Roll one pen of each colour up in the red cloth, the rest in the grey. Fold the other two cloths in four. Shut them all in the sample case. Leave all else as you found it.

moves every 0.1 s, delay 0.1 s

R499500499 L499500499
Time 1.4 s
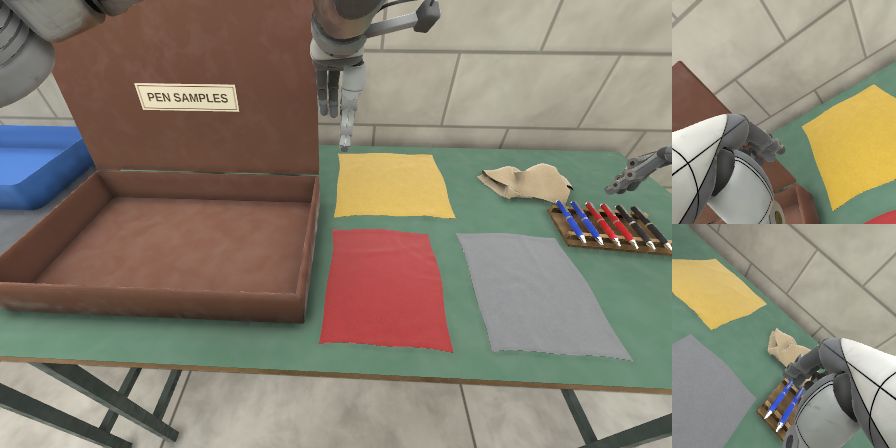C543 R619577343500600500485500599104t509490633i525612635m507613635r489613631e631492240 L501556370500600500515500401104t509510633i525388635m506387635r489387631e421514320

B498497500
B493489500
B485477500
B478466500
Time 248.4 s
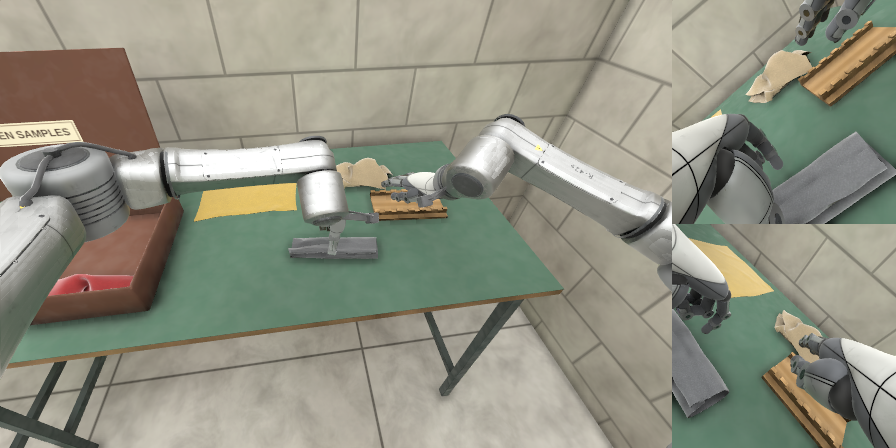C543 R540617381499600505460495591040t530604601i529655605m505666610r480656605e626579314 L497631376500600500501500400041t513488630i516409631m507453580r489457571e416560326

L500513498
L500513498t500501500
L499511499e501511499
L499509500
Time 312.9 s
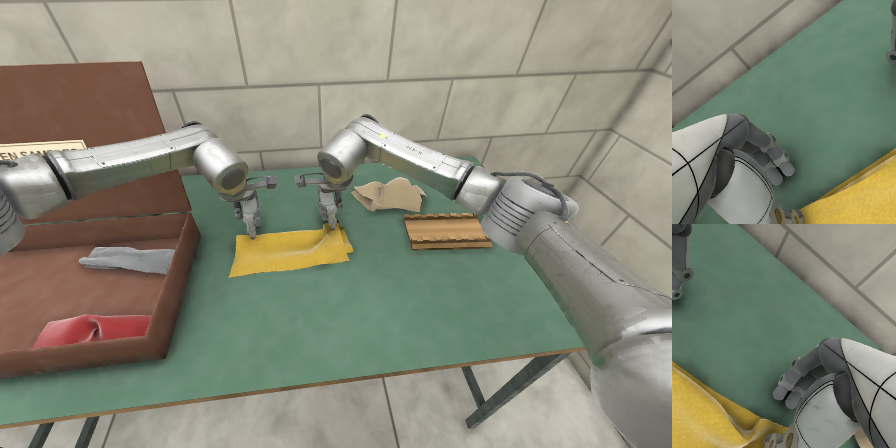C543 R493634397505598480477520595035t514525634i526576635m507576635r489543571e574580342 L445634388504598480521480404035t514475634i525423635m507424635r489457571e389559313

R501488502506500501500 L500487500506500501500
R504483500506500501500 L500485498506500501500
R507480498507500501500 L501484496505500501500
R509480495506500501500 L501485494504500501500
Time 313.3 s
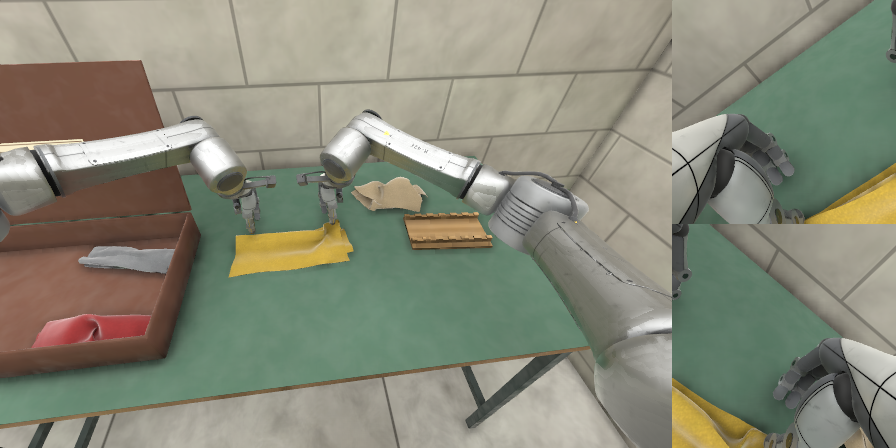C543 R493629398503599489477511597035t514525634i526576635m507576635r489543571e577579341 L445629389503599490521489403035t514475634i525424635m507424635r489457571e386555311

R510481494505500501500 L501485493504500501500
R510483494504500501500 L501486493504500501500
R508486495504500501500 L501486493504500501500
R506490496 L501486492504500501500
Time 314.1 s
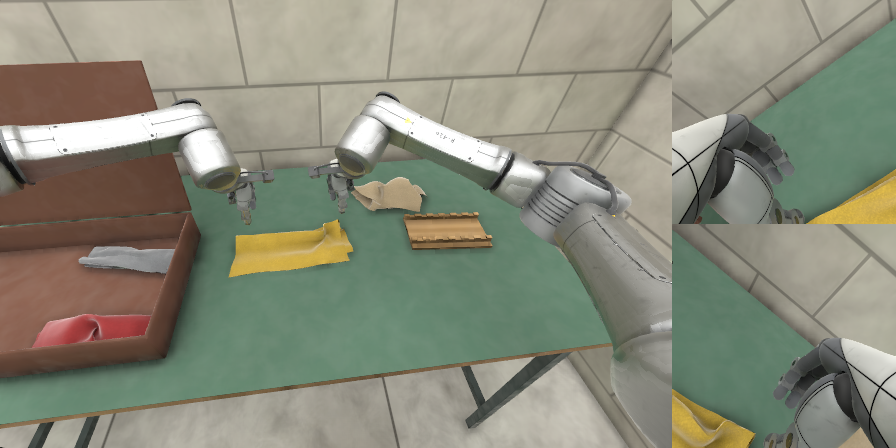C543 R499618396500600500477500597035t514525634i526576635m507576635r489543571e587574341 L446618385500600500522500402035t514475634i525424635m507424635r489457571e382548308

hold
R500500499
hold
R499501496499499500500 L500501496499501500500
R497503491497499500500 L501503491497503500500
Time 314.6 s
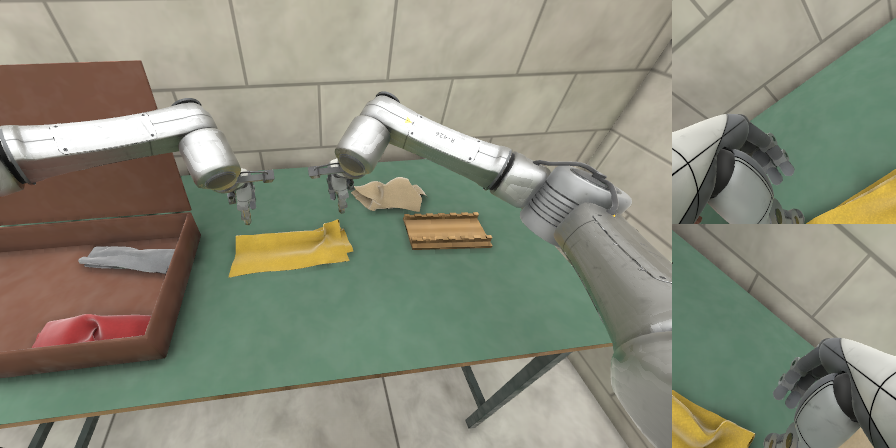C543 R499618396500600500477500597035t514525634i526576635m507576635r489543571e587574340 L446618384500600500522500402035t514475634i525424635m507424635r489457571e383548308

R496505485496498499500 L501506487496505499500
R494507481495497498500 L501507484494507499500
R493508479494496498500e494506500 L501508482493507500500
R493507480493496498500e494507500 L501508482493507500500
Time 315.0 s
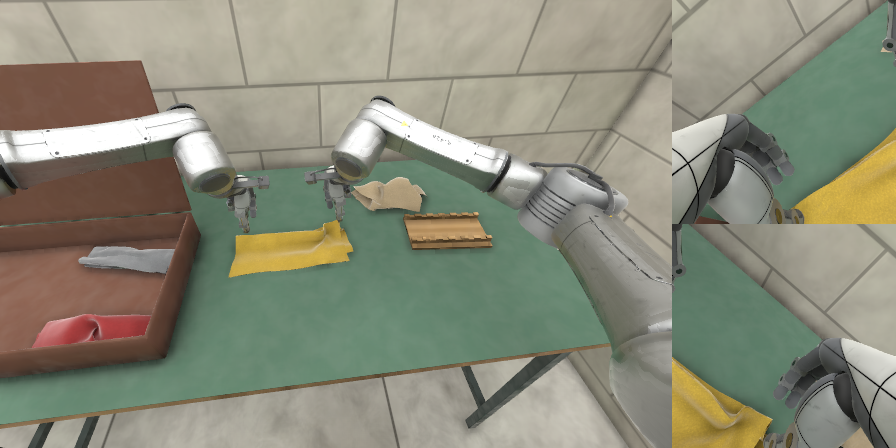C543 R497620389502600494473507596035t514525634i526576635m507576635r489543571e586575341 L446620379500600493514493401035t514475634i525424635m507424635r489457571e381549307

R494508480493496498500 L501508482493507499500
R493508479494496498500 L501508482493507499500
R493508479494496498500 L501509482493508499500
R494509480493497499500 L502511483493508500500
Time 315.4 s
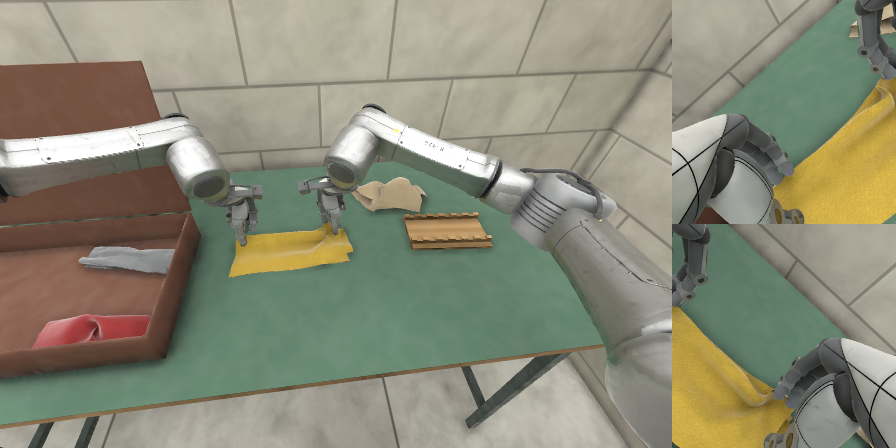C543 R494623380506599485468516593035t514525634i526576635m507576635r489543571e584577341 L447624371500599483503483402035t514475634i525424635m507424635r489457571e379550305

R495512483494497499500 L501513486494506500500
R496516486496498499500 L501517490
R497518491497499499500 L501518494
R499517496 L501516497
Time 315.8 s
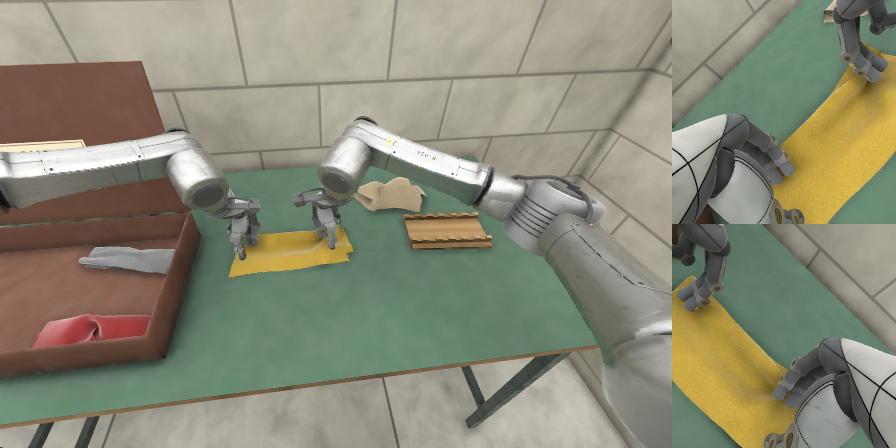C543 R493629373509597478465524591035t514525634i526576635m507576635r489543571e582579340 L447630366499597476496476403035t514475634i525424635m507424635r489457571e378553304

R500514499 L500512499500501500500
R501511499 L500509500
R500507499 L500506499500500500500
hold
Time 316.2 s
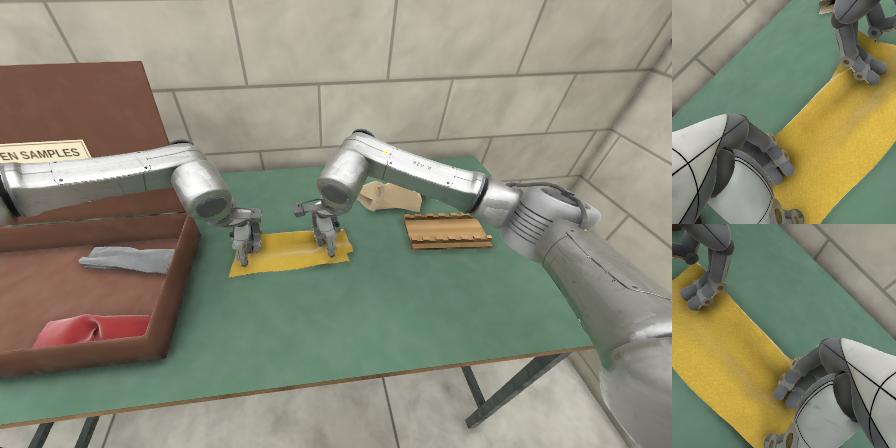C543 R492634373509597477465525590035t514525634i526576635m507576635r489543571e582582340 L447634366499597476495476403035t514475634i525424635m507424635r489457571e378556304

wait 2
R500501499
R501502499 L500502499
R501503499 L500503499i501500501
R500503499 L500504499
hold
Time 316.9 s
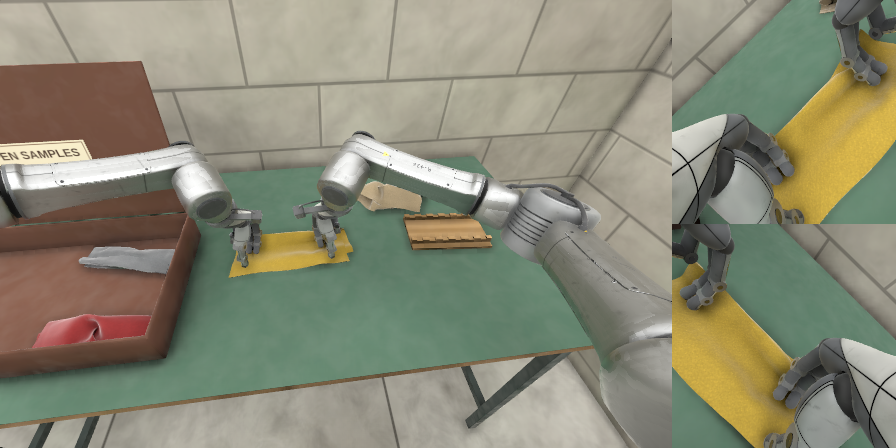C543 R492635373509597477465524590035t514525634i526576635m507576635r489543571e582583340 L447635366499597477496476403034t514475634i526425635m507424635r489457571e378556304

Lm500499501
hold
Li500498501
Li500497500
hold
Ri500502501 B494500500
Li501497501m501498500 B483500500
Li501497501 B470500500
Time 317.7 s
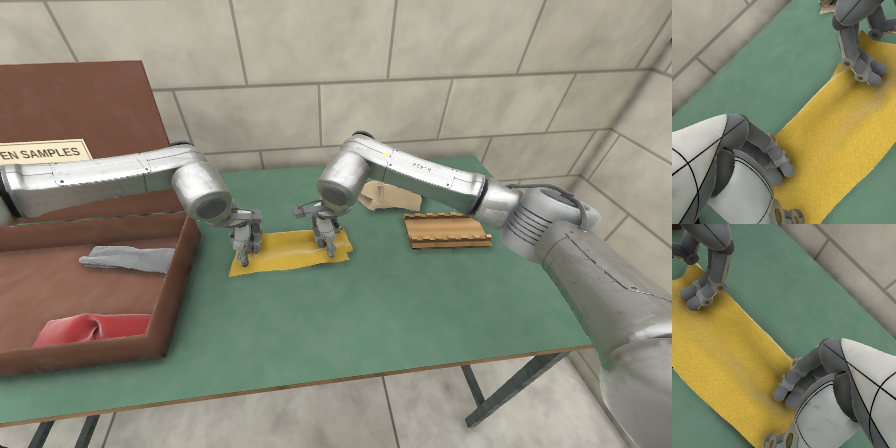C543 R492635373508597477465524591035t514525634i525575635m507576635r489543571e582583340 L447635366499597477496477403034t514475634i525425635m507425635r489457571e378556304

B458500501
Lm500499501 B449500501
R501503498 Li500498501 B442500501
Ri501502500 B437500500
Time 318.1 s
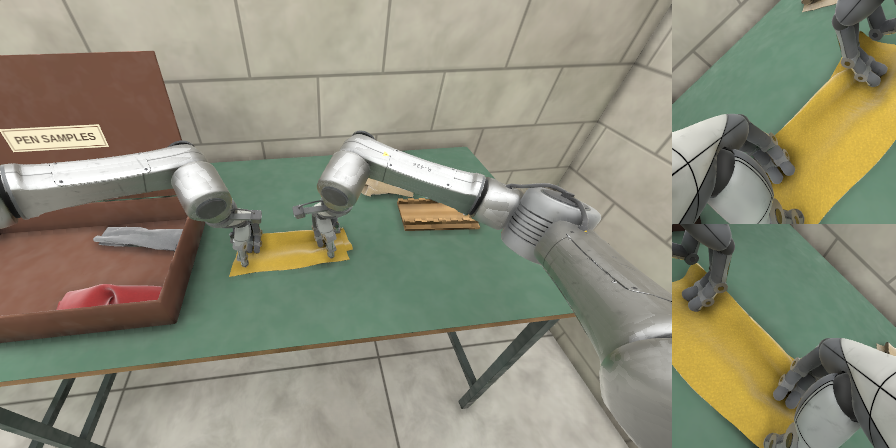C543 R492634373508597478465524591035t514525634i525576636m507576635r489543571e581583342 L447634366499597477496477403036t514475634i526423635m507423635r489457571e377556307

B434500501
Lm499500500 B434500501
B436500501
B441500500
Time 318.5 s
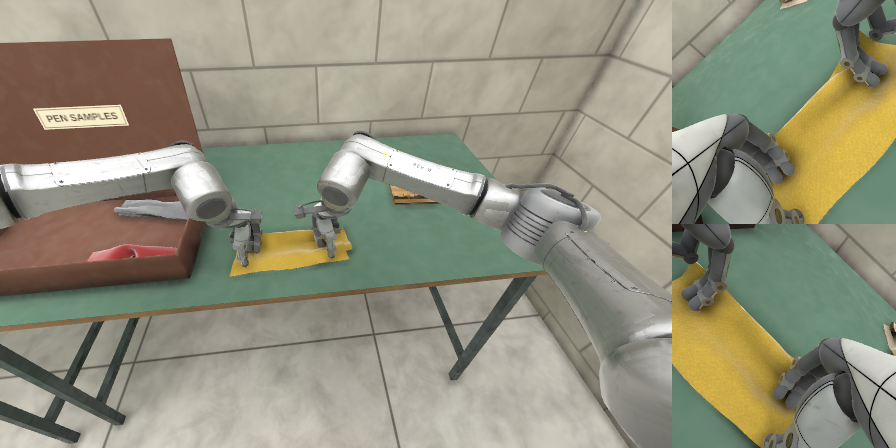C543 R492634374508597478465524591036t514525634i526577635m507576635r489543571e581583343 L447634366499597477496477403036t514475634i526423636m507423636r489457571e377556308

Li500499500 B448500500
Ri500500501 Li499500500 B457500501
Lm500501500 B468500501
B480500500
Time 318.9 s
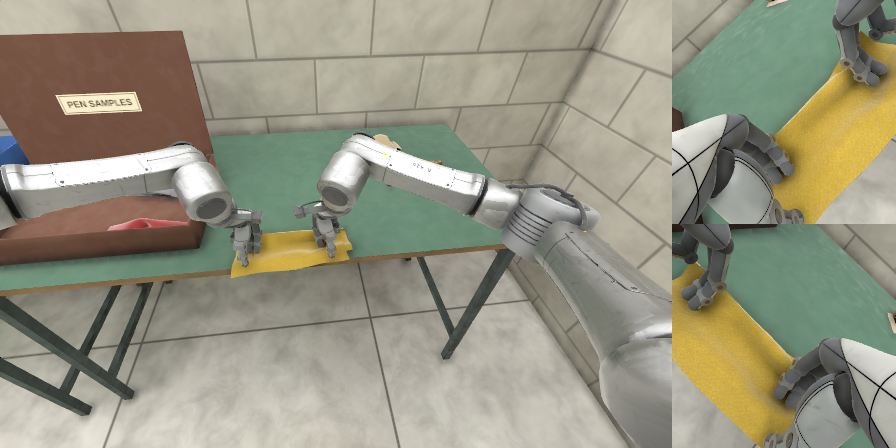C543 R492634374508597478465524591035t514525634i526577636m507576635r489543571e581583342 L447635366499597477496477403036t514475634i525423636m506423636r489457571e378556307

Li501500500
hold
Ri500500499 Lm501500500
hold
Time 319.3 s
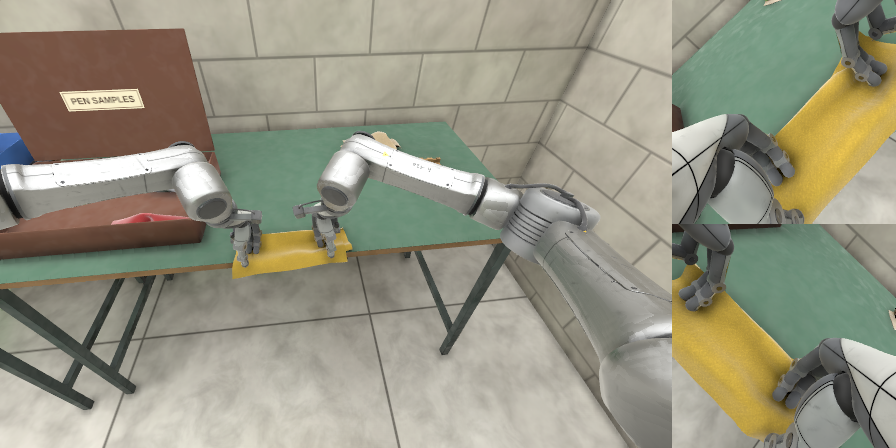C543 R492635374508597478465524590034t514525634i526574636m507576635r489543571e582583339 L447635366499597477496477403033t514475634i525426635m506426635r489457571e378556304

Li501496501m501497500
hold
Ri499502501 Li501496501m500497501
hold
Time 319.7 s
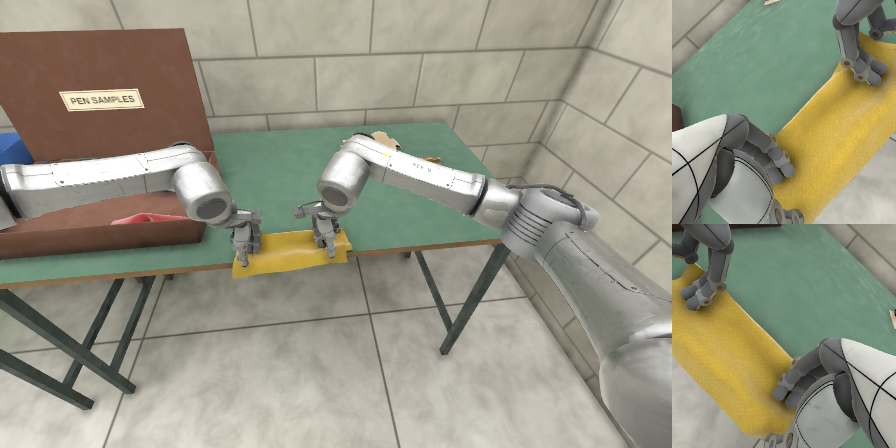C543 R492635373509597477465524590035t514525634i525575635m507576635r489543571e582583340 L447635366499597477496477403034t514475634i526425635m507424635r489457571e378556304

hold
Ri500503501 Li500496501
R500501500500500500500 L500501500500500500500
R501501498 L501501498i501495501m499498501
R501501495 L501501495
R501501492 L501501492
R502502491 L501502492
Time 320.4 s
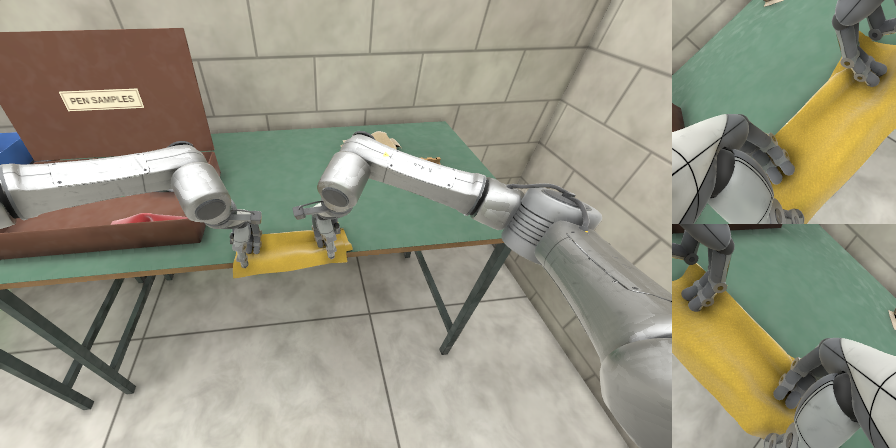C543 R492634372508597478465524591036t514525634i525577636m507576635r489543571e582583339 L447634365499597477496477403037t514475634i526422636m506422636r489457571e377556304

R502502493 L501502494i500499500
R501502497i501500500 L501502496i499500500m500501500
Li500501500
Lm501501499
